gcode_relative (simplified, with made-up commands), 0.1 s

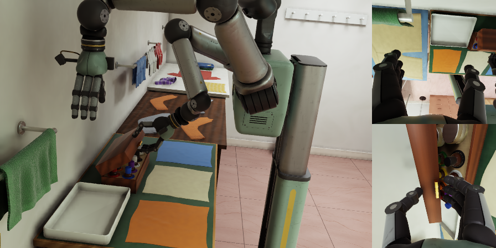R 471 -8 154, 79 1 -61, -61 1 -79, 43, tips 0 -33 145, 23 28 146, 0 28 146, -23 28 146. L 522 425 423, 0 0 -100, 0 -100 0, 126, tips 0 76 145, 23 -74 147, 0 -74 147, -23 -74 147. Base. Camera 207 1389 733, 6 -94 -33, -99 -9 8

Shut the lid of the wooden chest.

T1 G91 G1 X0.9 Y-0.3 Z1.5 A0.0 B0.0 C0.0 S68.8
T1 M100 (index) 0.0 3.3 0.1
T1 M100 (middle) 0.0 3.3 0.0
T1 M100 (ring) 0.0 3.5 0.1
T2 G91 G1 X-0.2 Y0.3 Z0.0
